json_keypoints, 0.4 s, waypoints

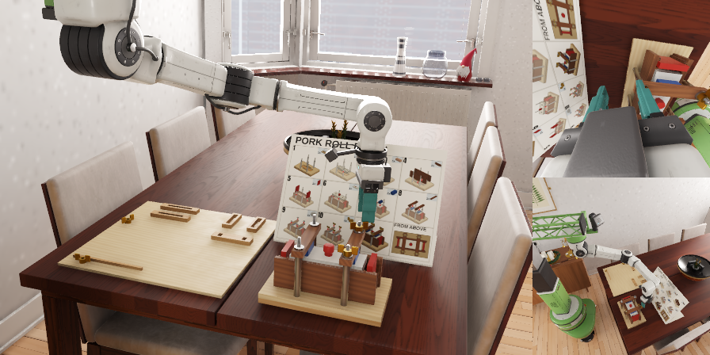R 806 -302 174, 0 0 -100, -83 -56 0, 52. Base. Camera -344 -820 694, 77 54 -33, 58 -82 2
{"arm": {"points": [806.3, -301.8, 294.1, 835.6, -281.7, 174.0, 776.3, -322.1, 174.2]}, "base": [0.0, 0.0, 0.000]}

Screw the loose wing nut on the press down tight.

{"arm": {"points": [779.1, -306.7, 293.5, 808.9, -286.8, 173.4, 749.5, -327.5, 173.5]}, "base": [0.0, 0.1, 0.000]}
